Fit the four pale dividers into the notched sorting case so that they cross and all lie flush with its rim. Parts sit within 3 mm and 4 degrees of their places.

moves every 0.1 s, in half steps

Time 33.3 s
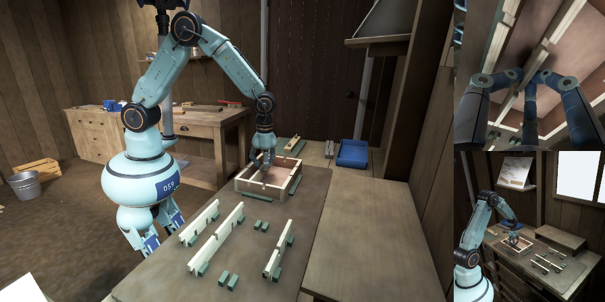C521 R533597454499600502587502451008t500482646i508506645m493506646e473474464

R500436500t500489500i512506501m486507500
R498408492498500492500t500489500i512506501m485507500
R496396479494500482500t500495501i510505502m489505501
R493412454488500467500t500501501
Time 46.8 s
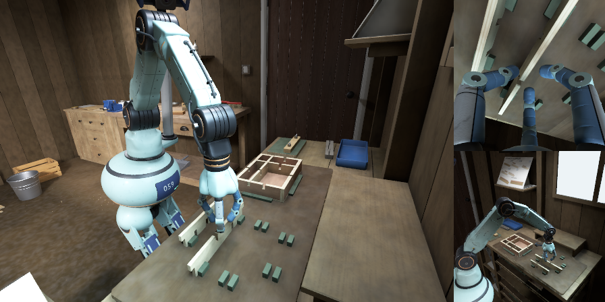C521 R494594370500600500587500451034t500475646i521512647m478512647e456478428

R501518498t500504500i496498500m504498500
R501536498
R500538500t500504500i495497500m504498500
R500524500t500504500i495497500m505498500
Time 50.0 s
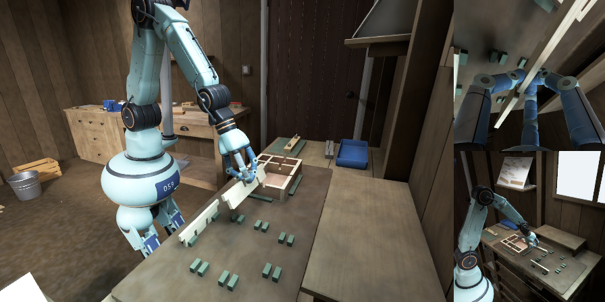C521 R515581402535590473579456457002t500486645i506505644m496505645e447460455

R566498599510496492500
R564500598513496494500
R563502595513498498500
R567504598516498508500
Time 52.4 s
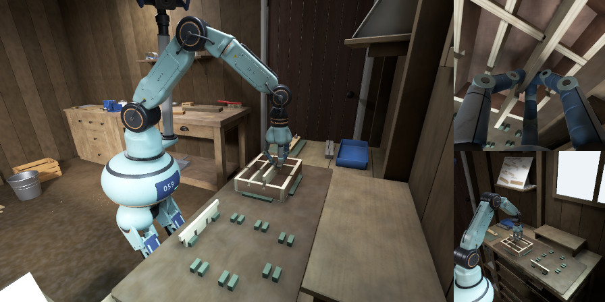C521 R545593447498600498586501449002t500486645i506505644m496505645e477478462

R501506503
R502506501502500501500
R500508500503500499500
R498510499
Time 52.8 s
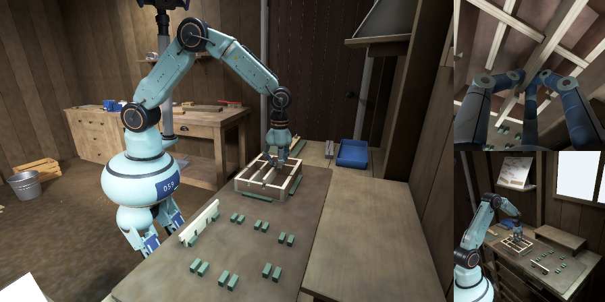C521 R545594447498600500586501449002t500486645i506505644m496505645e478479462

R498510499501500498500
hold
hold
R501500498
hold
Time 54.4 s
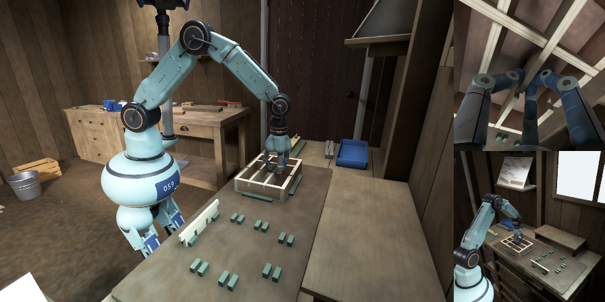C521 R545600447499600500586501450004t500485646i507505644m496505646e480481461

R500488500t500496500i503502500m497502500
R500464500t500490499i510505500m487507499
R498434499t500488500i511505501m486506500
R490410494498500492500t500494501i510505502m488505501
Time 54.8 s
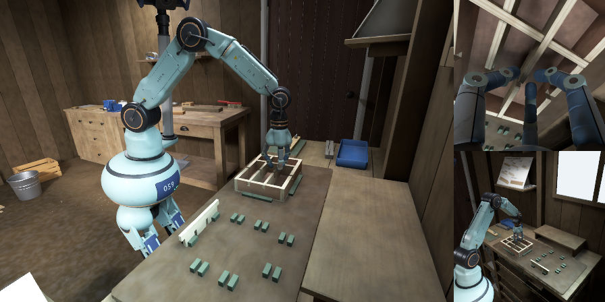C521 R545592447499600500586501450024t500475646i515509645m486510645e476477462

R478396482494500480500t500500501i506503502m493502501
R456414461488500462500
R434444443482500449500
R419466429477500450500i501500500
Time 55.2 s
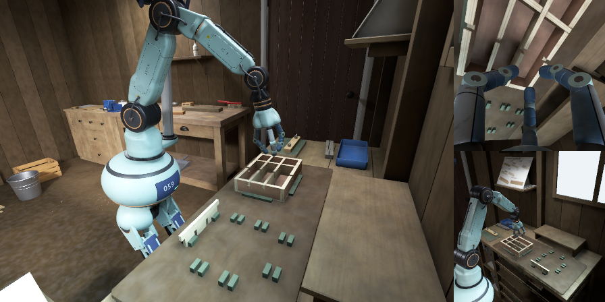C521 R537574439525596492583474451033t500475647i521512647m479512646e454461464

R414480421475500464500i501500500
R414490419478502482500
R416498415483504497500
R414506412487504506500
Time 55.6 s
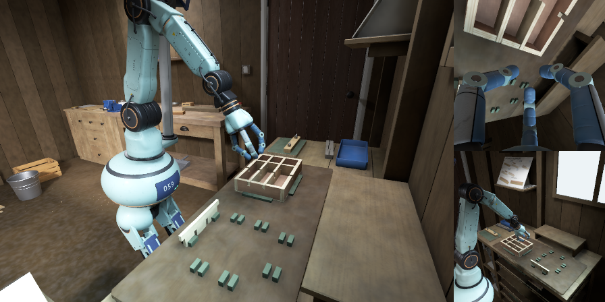C521 R518571421542588477576452456034t500475647i521512647m479512647e437455466

R412512410489502510500
R412520410490502513500
R415530413494504517500
R419542415503504525500
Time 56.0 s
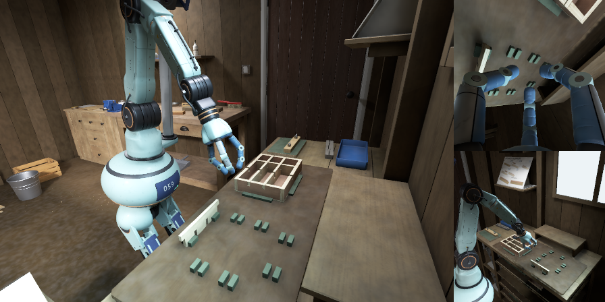C521 R500575402534589471579456458034t500475647i521512647m479512647e436455463

R423550415515502533500
R432558420529500537500
R438564429537500539500
R454560446534500533500
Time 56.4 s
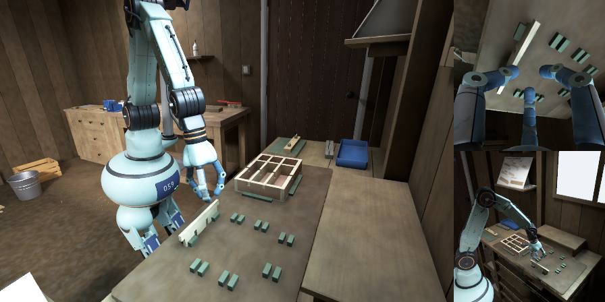C521 R484587386510599489587485452034t500475647i521512647m479512647e444463445

R472550466524500522500
R488528485512502512500
hold
R500500500500500500500
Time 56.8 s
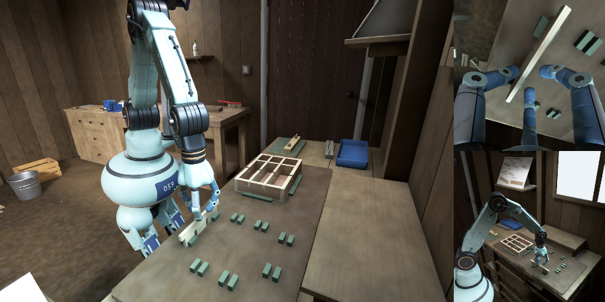C521 R479593381500600500587500451034t500475647i521512647m479512647e448469435

hold
hold
R501512498t500505500i496498500m504497500
R501524498
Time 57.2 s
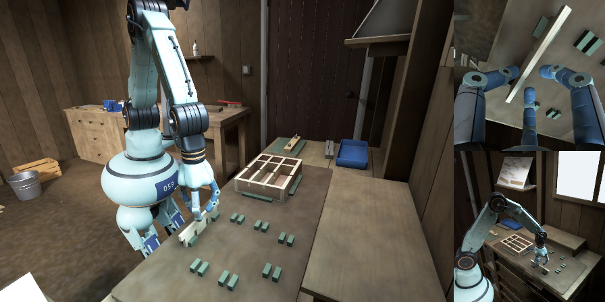C521 R480594381500600500587500451032t500476647i521512647m479512647e449470435

R500526500t500505500i496497500m504497500
R500520500t500505500i495497500m504498500
R499512502t500505500m504498500
Rt500505500i495498500m505498500
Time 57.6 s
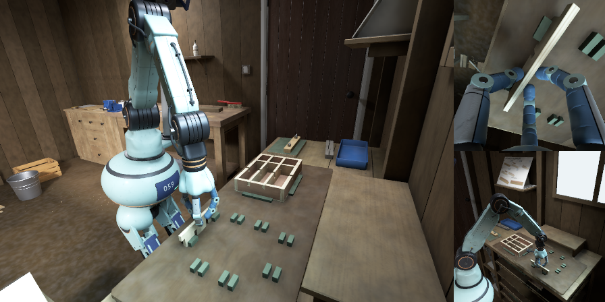C521 R479599381500600500587500451019t500483647i515509647m484509647e450472433

Rt500505500i495497500m505498500
Rt500503500i495497500m505497500
Rt500499500i500499500m505496500
Rm505496499
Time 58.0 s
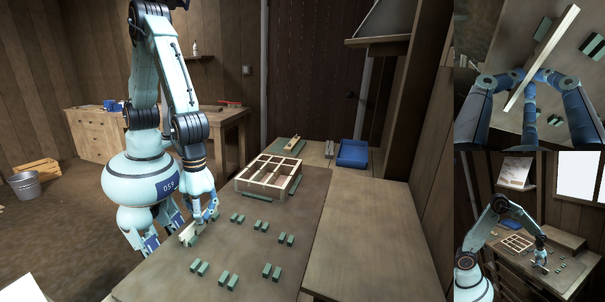C521 R479599381500600500587500451012t500485647i512507648m489507648e450472433

Rt500500499i501500499m506496499
Rm506496499
Rt500503499i498499499m502498499
Rt500514494i484491491m514490489
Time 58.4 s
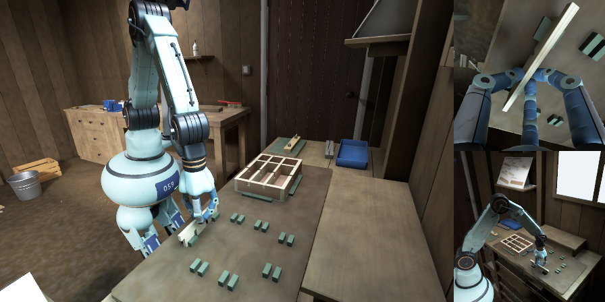C521 R479599381500600500587500451010t500483647i512507647m493506648e450472433

Rt500524486i472484479m526483476
Rt500530479i469481471m531479467
Rt500529480i470482472m530480469
Rt500528481i471482473
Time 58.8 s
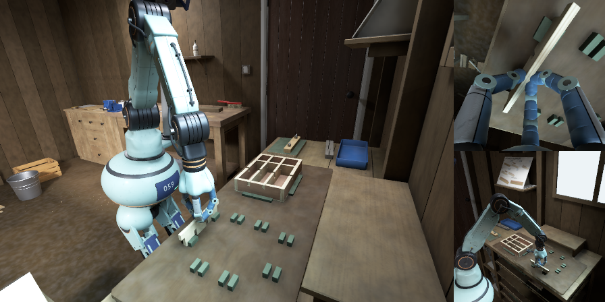C521 R479599381500600500587500451003t500487646i506505644m496505645e450472433

hold
R500494500
R500486500
R500468500
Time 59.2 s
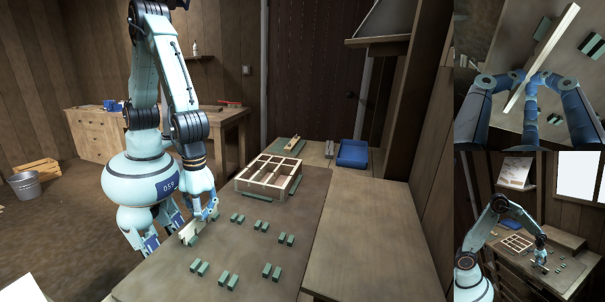C521 R479598381500600500587500451003t500487646i506505644m496505645e449471433

R500448500
R501420503498502499500
R505402510493506496500
R520422529480518483500
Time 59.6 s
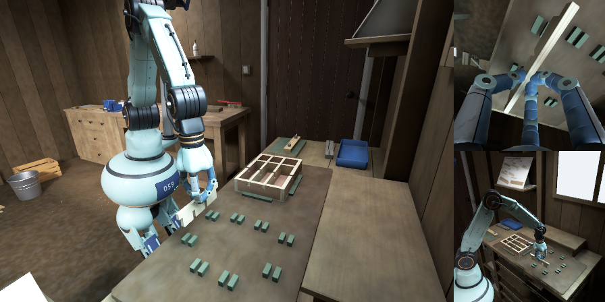C521 R480581382502600497586497449003t500487646i506505644m496505645e444464443

R537456551471532471500
R548478563472540462500
R552488567480544457500
R557494571491546457500
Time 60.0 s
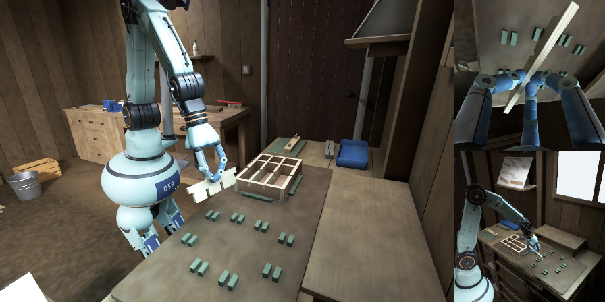C521 R490575394523594474564465432003t500487645i506505644m497505645e436456460

R561496573504546460500
R564498575515546467500
R566500576526546474500
R568502577532544475500
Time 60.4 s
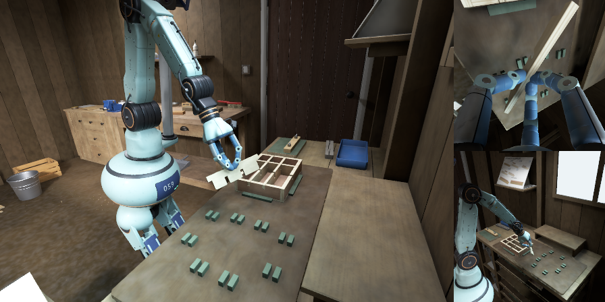C521 R504574409536589471527461412003t500487645i506505644m497505645e435454465

R569504578533546478500
R568506577533546485500
R569510575536544491500
R569514575537546504500
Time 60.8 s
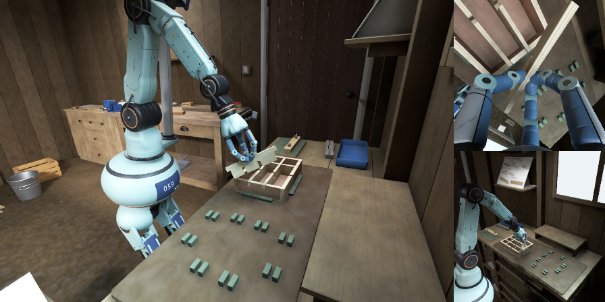C521 R518575426538590480490482402003t500487645i506505644m497505645e440456466

R566518571539546517500
R562520564535542531500
R555522555530538539500
R544522543522532537500
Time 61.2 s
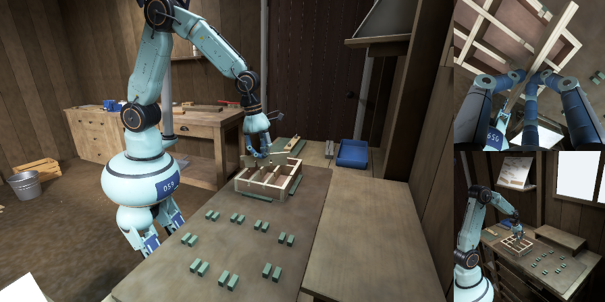C521 R530579441513599494459500409003t500487645i506505644m497505645e457463464

R529520529514522527500
R512512515507510516500
R502504504
hold
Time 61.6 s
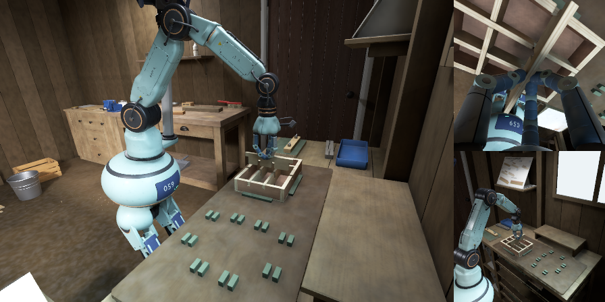C521 R534582445499600500450499413003t500487645i506505644m497505645e466469463

hold
R501506498500502496500
R502510497499502494500
R501512498499502494500
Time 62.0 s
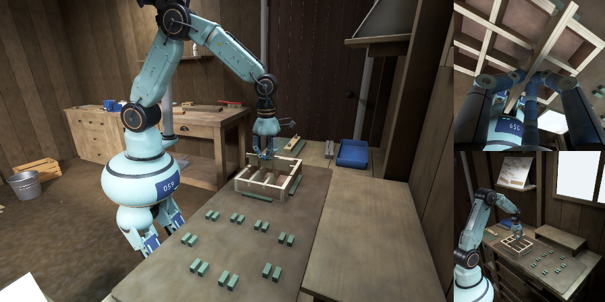C521 R534583444501600499450500414003t500487645i506505644m497505645e465468462

R500514500499502494500
R501516498
R501516498
R500520500
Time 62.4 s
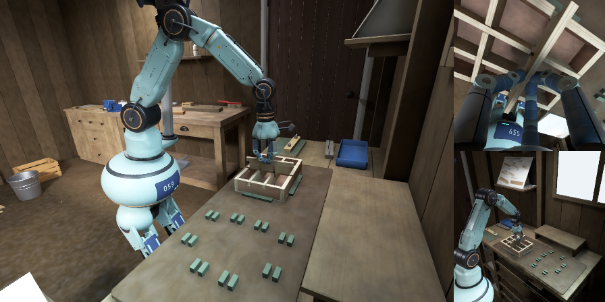C521 R534587444503600499449501414003t500487645i506505644m497505645e466469462

R499520502
R500518500
R500514500
R497510501
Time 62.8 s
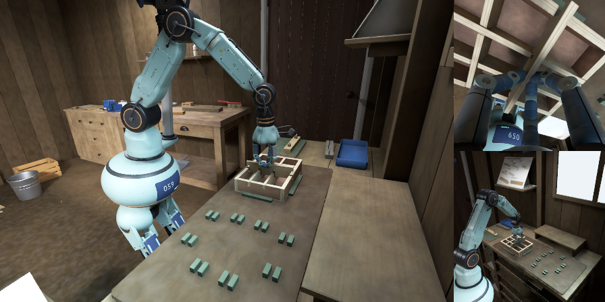C521 R534591444503600499449501414003t500487645i506505644m497505645e468471462

R496506502
R499506502
R501508498502500501500
R504510498502500504500
